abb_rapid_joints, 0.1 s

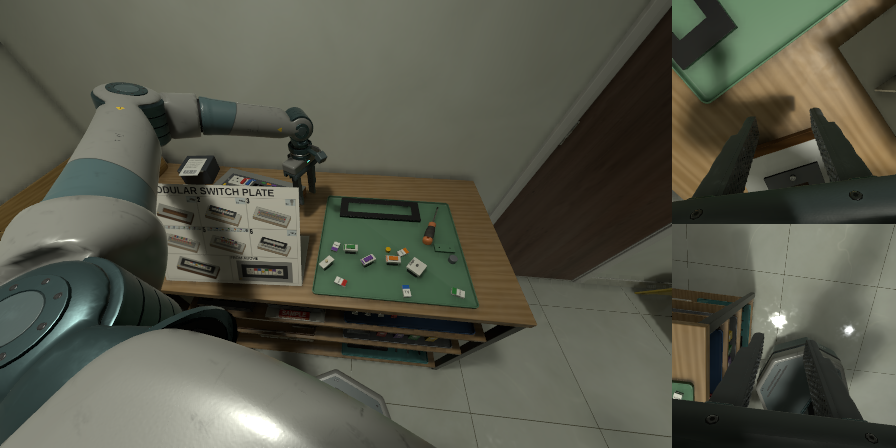R joints 109 89 -102 125 -86 95 -75, 405 -497 241, 0 0 -100, -94 -35 0, 44. L joints 92 56 -109 94 -90 73 -57, 615 404 100, 0 1 -100, -100 9 0, 58. Torso joints 763. Base. Head 27 50. Camera 123 35 663, 57 29 -77, 45 -89 0
T_ROB_R: MoveAbsJ [109.2,88.9,-101.9,124.6,-85.6,95.4,-74.6], vmax, fine, tool0;
T_ROB_R: g_MoveTo 44.5;
T_ROB_L: MoveAbsJ [92.3,55.7,-108.7,94.1,-90.4,73.1,-56.8], vmax, fine, tool0;
T_ROB_L: g_MoveTo 57.5;
Set_torso [762.6];
Set_base [0.0,0.0,0.0];
Set_head [27.0,49.9];

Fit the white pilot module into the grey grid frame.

T_ROB_R: MoveAbsJ [109.2,89.0,-101.9,124.6,-85.6,95.3,-74.6], vmax, fine, tool0;
T_ROB_L: MoveAbsJ [92.4,50.2,-108.8,101.4,-91.8,72.7,-48.5], vmax, fine, tool0;
Set_base [0.0,-0.1,0.0];
